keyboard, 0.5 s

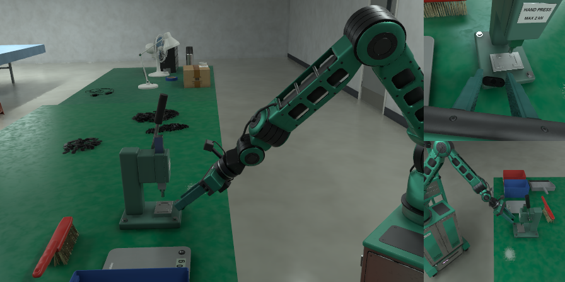R -100 546 1026, -72 67 21, 28 0 96, 43. Camera 629, -1 33 94, 100 2 0

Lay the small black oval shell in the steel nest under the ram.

> d12 f2 w41 q12 x3
